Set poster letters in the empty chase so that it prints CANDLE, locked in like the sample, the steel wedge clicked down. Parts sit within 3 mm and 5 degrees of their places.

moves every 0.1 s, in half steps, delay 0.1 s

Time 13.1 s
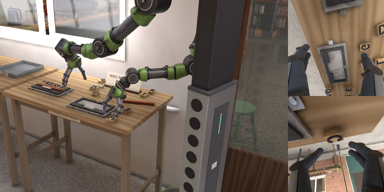C523 R461684628476581446585491448064t500459646i512540646m488540646e574623661 L399663695496600504570500572126t500575645i512426647m488426647e457592628

hold
R502512499
R502524499
R503534501t500504500i500497500m500497500
R503534501t500503500
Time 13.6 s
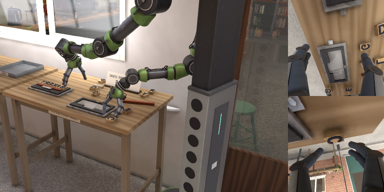C523 R460686628476581446585491448064t500459646i512540646m488540646e573623661 L400663695496600504570500572126t500575645i512426647m488426647e457592628

R504530500t500511500i500489500m500489500
R504522498t500512500i500488500m500488500
R504514498t500502500i500499500m500499500
Rt500504499i500497500m500498500
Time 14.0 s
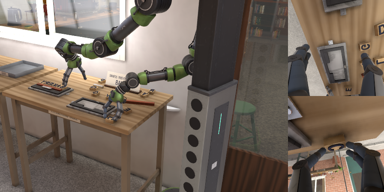C523 R460691628476581446585491448046t500468646i512531647m488531647e572623660 L399663695496600504570500572126t500575645i512426647m488426647e457592628

Rt500507498i500494499m500496499
hold
Rt500508499i500492499m500494499
Rt500507499i500491499
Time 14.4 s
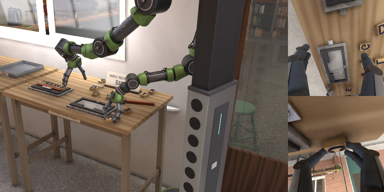C523 R460692628476581446585491448043t500470645i512532647m488528646e572623660 L400663695496600504570500572126t500575645i512426647m488426647e457592628

Rt500507499i500490498m500498500
hold
R503494501498502501500
R502484504498506501500
R500472511500516500500
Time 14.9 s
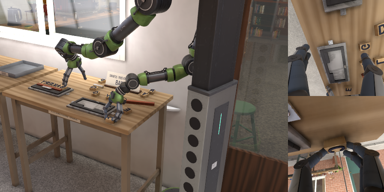C523 R461692628476581446585491448041t500470645i512532647m488525646e572623660 L400663695496600504570500572126t500575645i512426647m488426647e457592628

R497462523500530500500
R494458537500552500500
R490456554501574502500
R487460566501592502500
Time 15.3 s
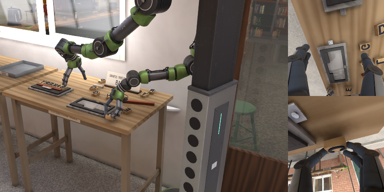C523 R460687631468580450576490436041t500470645i512532647m488525646e575623661 L399663695496600504570500572126t500575645i512426647m488426647e457592628

R481464575501604502500
R477470581501610502500
R476478582503612501500
R477484581503612501500
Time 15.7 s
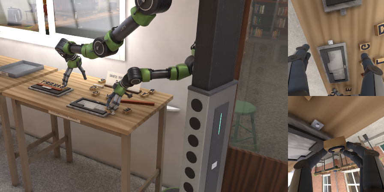C523 R456681644447580474532490406041t500470645i512532647m488525646e576623660 L400663695496600504570500572126t500575645i512426647m488426647e457592628

R476490577502610499500
R480494571502602499500
R482500562502590499500
R488504548502570499500
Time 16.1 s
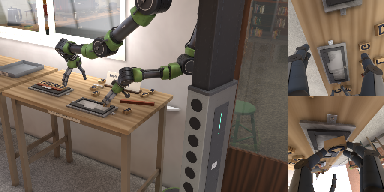C523 R452679658441580510471490405041t500470645i512532647m488525646e563620656 L399663695496600504570500572126t500575645i512426647m488426647e457592628

R492508534500548500500
R498508520500528500500
R500506511500514500500
hold
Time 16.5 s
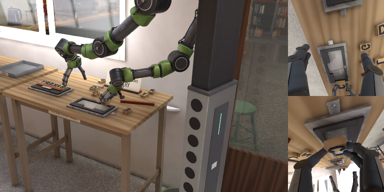C523 R450681665448580529441491419041t500470645i512532647m488525646e552616654 L399663695496600504570500572126t500575645i512426647m488426647e457592628

hold
hold
R503510501498500501500
R503520501497500503500
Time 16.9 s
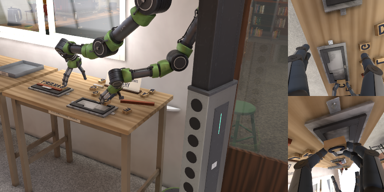C523 R450681665448580530439491421041t500470645i512532647m488525646e550615653 L400663695496600504570500572126t500575645i512426647m488426647e457592628

R503528503
R504530500497500503500
R504526500499500503500
R506522500t500505499i500492498
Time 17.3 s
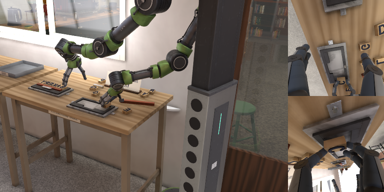C523 R450686666447580529439489421041t500470645i512532647m488525646e550615654 L399663695496600504570500572126t500575645i512426647m488426647e457592628

R507516501t500502500i500497500
R509512501t500499500i500501500m500501500
Rt500498500i500502500m500502500
Rt500496500i500503500m500504500
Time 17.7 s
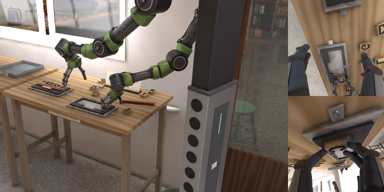C523 R450688666447579530440489421042t500470645i512534647m488526646e550615654 L400663695496600504570500572126t500575645i512426647m488426647e457592628

Rt500494500i500503500m500505500
Rt500491501i500505500m500509501
Rt500489501i500503499
Rt500488501i500500499
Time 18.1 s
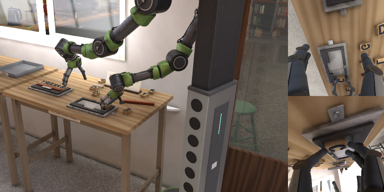C523 R450688665447579530440489421049t500469644i512538647m488533647e550615653 L399663695496600504570500572126t500575645i512426647m488426647e457592628

Rt500488501i500498500
Rt500489501i500498500
R506500504
R506490504t500491502m500501500
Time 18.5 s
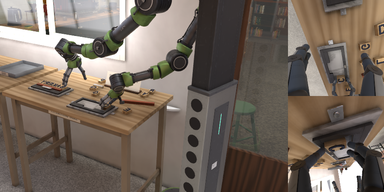C523 R450688665447579530440489421056t500463645i512537647m488536647e550615653 L400663695496600504570500572126t500575645i512426647m488426647e457592628

R508480503
R510466502496500502500t500503500
R529464503490504502500t500507499 L508496499501502502500t500491500i500509500m500509500
R553460508483510505500 L515496500504508505500t500488500i500512500m500512500
